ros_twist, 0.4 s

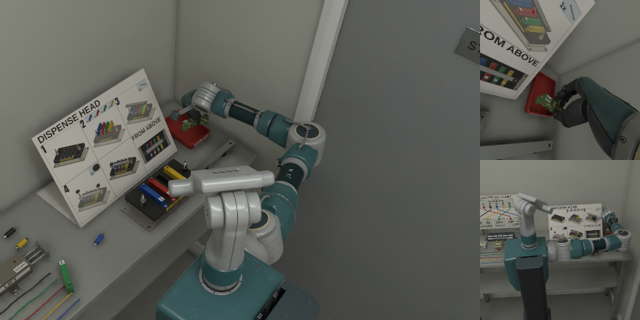R 535 -593 133, -7 -25 -96, 92 -40 4, 10, tips 15 34 124, 24 59 125, 6 59 125, -10 43 56, -22 41 51. Base. Camera -190 478 1331, 31 -61 -73, -82 -56 12

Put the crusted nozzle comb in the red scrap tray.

twist: {linear: {x: 0.073, y: -0.058, z: -0.030}, angular: {x: -0.01, y: 0.00, z: -0.64}}
gripper: {position: 0.000}
thumb: {thumb_x: 0.000, thumb_y: 0.000, thumb_z: 0.000}
index: {index_x: 0.000, index_y: 0.000, index_z: 0.000}
middle: {middle_x: 0.000, middle_y: 0.000, middle_z: 0.000}
ring: {ring_x: 0.000, ring_y: 0.000, ring_z: 0.000}
little: {little_x: 0.000, little_y: 0.000, little_z: 0.000}
cmd_vel: {linear: {x: 0.000, y: 0.000}, angular: {z: 0.000}}
